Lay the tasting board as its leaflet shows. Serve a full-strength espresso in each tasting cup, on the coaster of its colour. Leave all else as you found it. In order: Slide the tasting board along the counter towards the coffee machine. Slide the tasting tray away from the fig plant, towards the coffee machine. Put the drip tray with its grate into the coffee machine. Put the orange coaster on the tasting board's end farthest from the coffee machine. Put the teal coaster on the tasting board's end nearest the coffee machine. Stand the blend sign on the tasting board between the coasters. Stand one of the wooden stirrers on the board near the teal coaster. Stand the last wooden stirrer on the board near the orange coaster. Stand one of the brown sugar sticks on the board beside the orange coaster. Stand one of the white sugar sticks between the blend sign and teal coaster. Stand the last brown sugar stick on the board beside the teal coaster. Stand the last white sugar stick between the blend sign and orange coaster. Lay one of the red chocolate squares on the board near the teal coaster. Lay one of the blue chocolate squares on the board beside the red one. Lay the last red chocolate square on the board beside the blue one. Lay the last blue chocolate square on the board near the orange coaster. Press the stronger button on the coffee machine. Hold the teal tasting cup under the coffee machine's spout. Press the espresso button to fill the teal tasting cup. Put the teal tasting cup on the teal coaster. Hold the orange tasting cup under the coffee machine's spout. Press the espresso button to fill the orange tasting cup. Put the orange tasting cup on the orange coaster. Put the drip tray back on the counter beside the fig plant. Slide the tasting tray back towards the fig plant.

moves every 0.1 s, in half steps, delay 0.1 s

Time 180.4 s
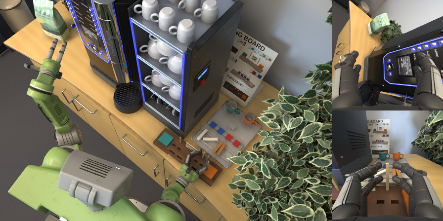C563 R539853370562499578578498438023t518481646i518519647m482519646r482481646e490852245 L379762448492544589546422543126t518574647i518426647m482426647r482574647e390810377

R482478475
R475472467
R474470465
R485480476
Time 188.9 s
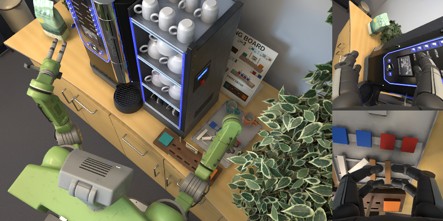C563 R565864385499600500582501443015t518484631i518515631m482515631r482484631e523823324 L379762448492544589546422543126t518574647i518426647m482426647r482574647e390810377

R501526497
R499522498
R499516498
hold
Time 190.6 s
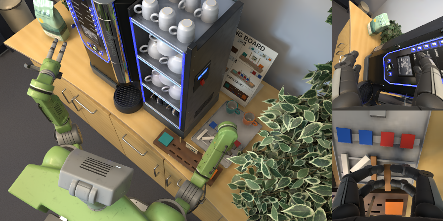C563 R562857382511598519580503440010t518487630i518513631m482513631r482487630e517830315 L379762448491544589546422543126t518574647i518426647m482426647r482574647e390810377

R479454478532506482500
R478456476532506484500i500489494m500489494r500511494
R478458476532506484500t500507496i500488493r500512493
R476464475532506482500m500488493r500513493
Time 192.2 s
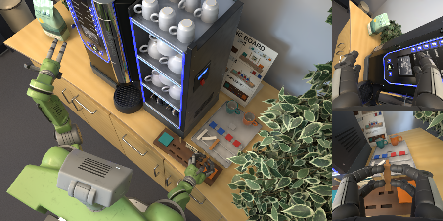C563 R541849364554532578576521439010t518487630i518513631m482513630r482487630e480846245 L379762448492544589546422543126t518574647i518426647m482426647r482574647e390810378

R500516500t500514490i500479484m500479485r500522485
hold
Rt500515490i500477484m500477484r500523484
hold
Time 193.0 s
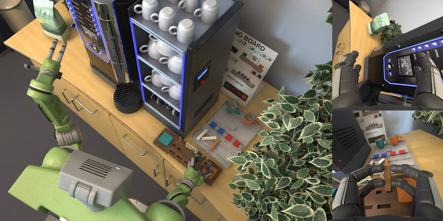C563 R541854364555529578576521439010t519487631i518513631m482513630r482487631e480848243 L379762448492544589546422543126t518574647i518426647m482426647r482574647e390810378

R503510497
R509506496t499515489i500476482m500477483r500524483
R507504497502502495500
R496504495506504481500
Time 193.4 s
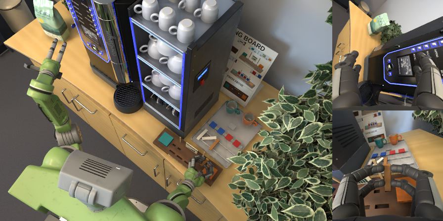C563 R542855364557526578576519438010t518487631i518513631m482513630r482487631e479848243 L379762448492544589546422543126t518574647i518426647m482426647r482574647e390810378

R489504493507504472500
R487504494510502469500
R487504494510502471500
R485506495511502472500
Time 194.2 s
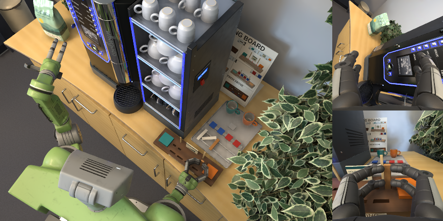C563 R537857362563499578578500437010t518487631i518513631m482513630r482487631e489848237 L379762448492544589546422543126t518574647i518426647m482426647r482574647e390810378

hold
hold
Rt501508495i500487493m500487493r500513493
Rt500500499i500499500m500499500r500501500
Rt500499500i500501500m500501500r500499500
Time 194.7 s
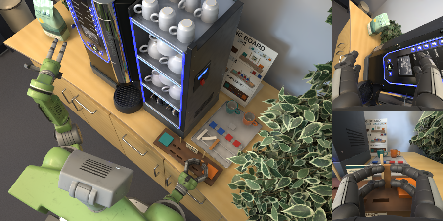C563 R537857362562499578578500437010t518487631i518513631m482513631r482487631e489848237 L379762448492544589546422543126t518574647i518426647m482426647r482574647e390810378

Rt500498500i500502500m500502500r500498500
Rt500498500
Ri500502500r500498500
R495492493
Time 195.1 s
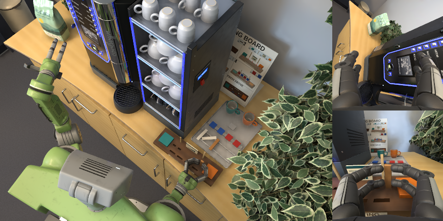C563 R537857362562499578578500438014t518484630i518515631m482515631r482485631e489848237 L379762448492544589546422543126t518574647i518426647m482426647r482574647e390810378

R486480486497500503500
R483468489492500507500
R486462503485502512500
R487456518480502516500
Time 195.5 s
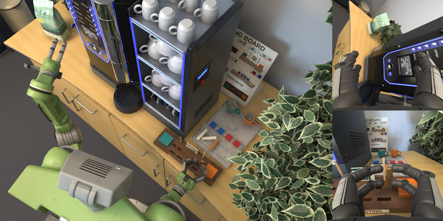C563 R534851361563507577578501437015t518484630i518515631m482515631r482484631e494847236 L379762448492544589546422543126t518574647i518426647m482426647r482574647e390810378

R484452525474502522500
R481448529471500526500
R480446531471500524500
R484448532471500524500
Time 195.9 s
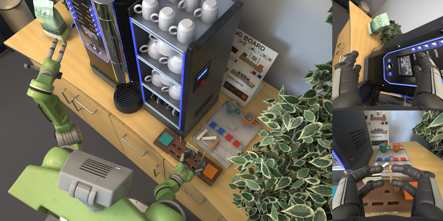C563 R530841367560532573577501436015t518484630i518515631m482515631r482484631e496852251 L379762448491544589546422543126t518574647i518426647m482426647r482574647e390810378

R488458530469500526500
R493470533469502526500
R498482535469502525500
R508496538469502525500
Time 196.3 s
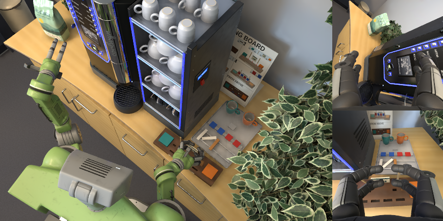C563 R528835375553558563576501435015t518484630i518515631m482515631r482484631e495852280 L379762448491544589546422543126t518574647i518426647m482426647r482574647e390810378

R514512537471500526500
R521524539471500526500
R524530540471502526500
R524532542471502526500
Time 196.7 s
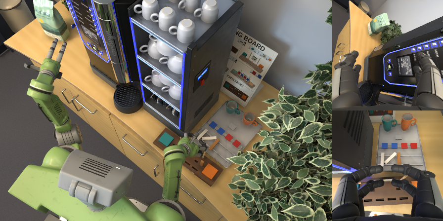C563 R532840384540579547575501434015t518484630i518515631m482515631r482484631e498845300 L379762448492544589546422543126t518574647i518426647m482426647r482574647e390810378

R524534542473502525500
R526536541473502525500
R526536541471502526500
R526536541473500525500
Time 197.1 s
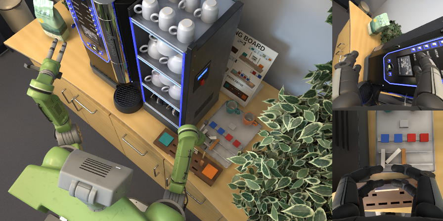C563 R537849394522594525574500433015t518484630i518515631m482515631r482484631e504836316 L379762448492544589546422543126t518574647i518426647m482426647r482574647e390810378

R525536544473500525500
R524536542474500522500
R522532537475502520500
R519526529481502518500
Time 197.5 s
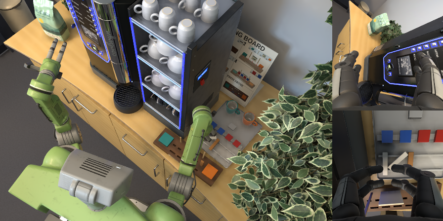C563 R542857403506600506573499432015t518484630i518515631m482515631r482484631e512825331 L379762448492544589546422543126t518574647i518426647m482426647r482574647e389810378

R515522522486500514500
R509514514492500507500
R503506503497500503500
hold
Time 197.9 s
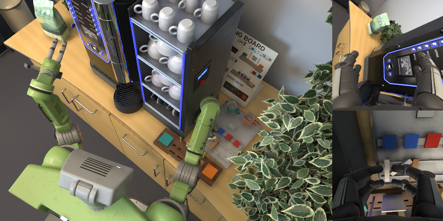C563 R543859406500600499573499432015t518484630i518515631m482515631r482484631e516820337 L379762448492544589546422543126t518574647i518426647m482426647r482574647e389810378

hold
hold
R502514499502502499500
R502530499502504499500e499514498
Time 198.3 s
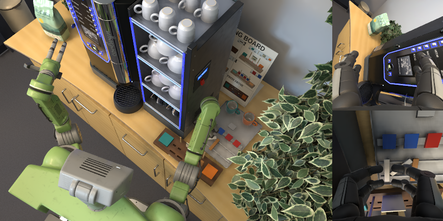C563 R543860406501600500573500432015t518484630i518515631m482515631r482484631e516822337 L379762448492544589546422543126t518574647i518426647m482426647r482574647e389810378

R499536498501504502500e499514496
R499532498501504502500
R500526496
R501516497
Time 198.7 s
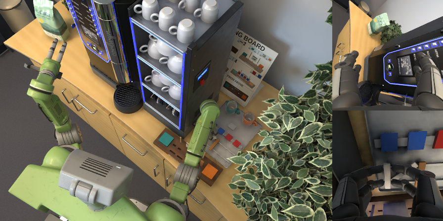C563 R543868406500600500571500430015t518484630i518515631m482515631r482484631e516825336 L379762448492544589546422543126t518574647i518426647m482426647r482574647e389810378

R501510497
hold
hold
Rt501503501i500497500m500497500r500503500
Rt501505501i500495500m500495500r500505500
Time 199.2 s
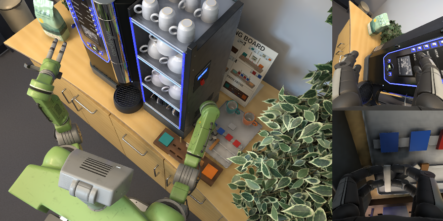C563 R543869406500600500571500430014t518485631i518515631m482515631r482485631e516826336 L379762448492544589546422543126t518574647i518426647m482426647r482574647e389810378

Rt500505500i500495500m500495500r500505500
Rt500502498i500495497m500495497r500505497
R500498496t500502497i500494496m500494496r500506496
R500486494502500499500
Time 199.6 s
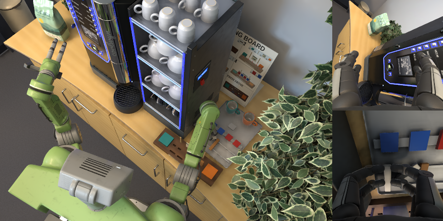C563 R543869406500600500571500430010t518486631i518513631m482513631r482486631e516825336 L379762448492544589546422543126t518574647i518426647m482426647r482574647e389810378

R496468491503500497500t500503498
R490456478510500492500t500504498i500494497m500493496r500507496
R484450463517500489500t500504497i500493496r500508495
R479444450524502485500t500505497i500492496m500492495r500509495
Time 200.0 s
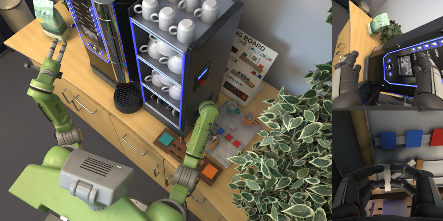C563 R542860402505600508571502430010t518486631i518513631m482513631r482486631e513827329 L379762448492544589546422543126t518574647i518426647m482426647r482574647e389810378

R474438443527502481500i500491495m500491495
R473434440529502481500t500506496m500490494r500510494
R473434440531502480500i500490494m500489493r500511493
R474436441531500480500
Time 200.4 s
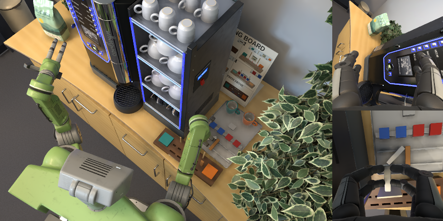C563 R537848392518594527571507430010t518486630i518513631m482513631r482486631e504834312 L379762448492544589546422543126t518574647i518426647m482426647r482574647e389810378

R473442446528500479500t500508496i500488493m500488493r500513493
R472454453528502479500t500508495i500487492m500487492r500513492
R471470464531502480500t500509495m500486492r500514492
R469490475531502480500t500509494i500486491m500485491r500515491
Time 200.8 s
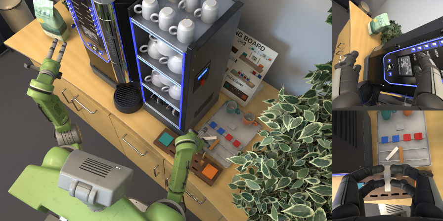C563 R530836381534580550572513432010t518487630i518513631m482513631r482486631e498842298 L379762448492544589546422543126t518574647i518426647m482426647r482574647e390810378

R467508487531502480500
R466524500531502480500t500510494i500484490m500484490r500517490
R466534506533502479500
R466540511533502479500t500511493i500483489m500482488r500518488
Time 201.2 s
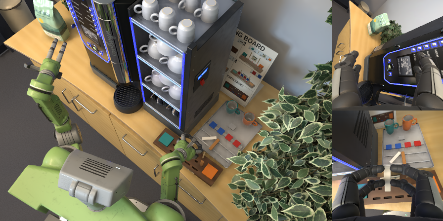C563 R523840381546560566573517434010t518487630i518513631m482513631r482486631e495853282 L379762448492544589546422543126t518574647i518426647m482426647r482574647e390810378

R466542511533500479500
R467540510531500480500t500512492i500481488m500481487r500519487
R471536509527500481500
R477532507520500486500t500513491i500480486m500480486r500521486
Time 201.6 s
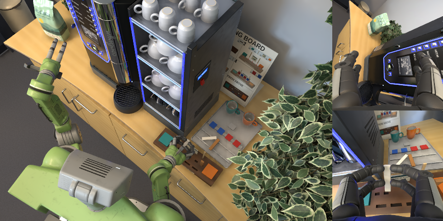C563 R517847384554537576575520437010t518487631i518513631m482513631r482486631e498856268 L379762448492544589546422543126t518574647i518426647m482426647r482574647e390810378

R482530504515498490500
R492518501t500514491i500479486m500478485r500522485
Rt500515490i500478485m500478484r500523484
R501500497
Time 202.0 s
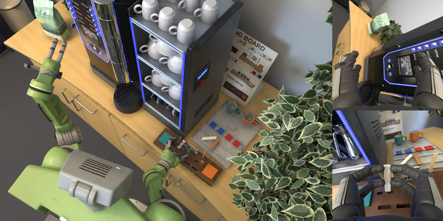C563 R514851385555529579577521439010t518487631i518513631m482513631r482486631e499857265 L379762448492544589546422543126t518574647i518426647m482426647r482574647e390810378

Rt500516489i500477483m500476483r500524483
R501502497
R503508497
R503518497499500498500
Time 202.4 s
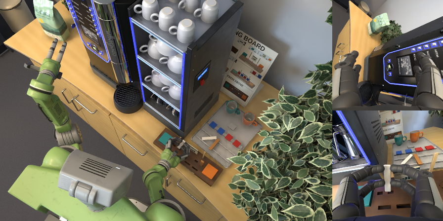C563 R515852385554529579577521439010t518487631i518513631m482513631r482486631e499857265 L379762448492544589546422543126t518574647i518426647m482426647r482574647e390810378

R503518497
R501512497
R506506498
R507502497501502497500
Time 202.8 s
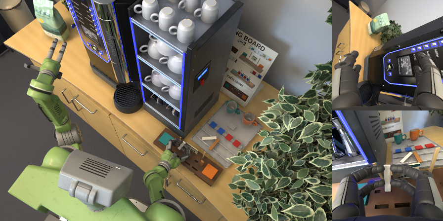C563 R515855385555529578577520439010t518487631i518513631m482513631r482486631e499857264 L379762448492544589546422543126t518574647i518426647m482426647r482574647e390810378

R500502496504502488500
R492502495508504476500
R489504493510504471500
R487504494510504469500
